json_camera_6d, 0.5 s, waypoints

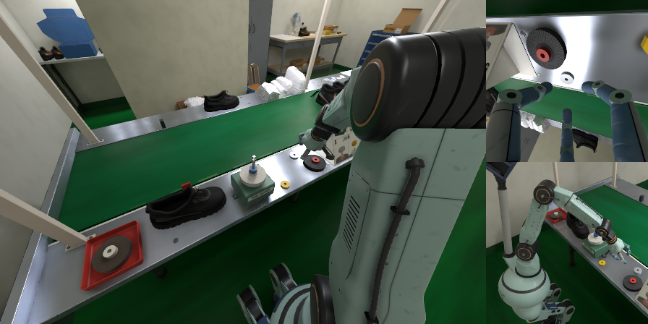R 289 -57 737, 7 29 95, -100 2 7, 53, tips 0 -34 146, 30 18 147, -30 17 147. Base. Camera 618, 0 -71 -70
{"arm": {"position": [0.289, -0.057, 0.737], "rotation": [-0.005, 0.955, -0.295, -0.997, 0.017, 0.071], "gripper": 0.053, "thumb": [0.000, -0.034, 0.146], "index": [0.030, 0.018, 0.147], "middle": [-0.030, 0.017, 0.147]}, "base": [0.000, 0.000, 0.000]}

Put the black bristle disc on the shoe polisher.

{"arm": {"position": [0.374, -0.038, 0.813], "rotation": [-0.022, 0.802, -0.597, -0.999, 0.003, 0.041], "gripper": 0.053, "thumb": [0.000, -0.034, 0.146], "index": [0.030, 0.017, 0.147], "middle": [-0.030, 0.017, 0.147]}, "base": [0.000, 0.000, 0.000]}
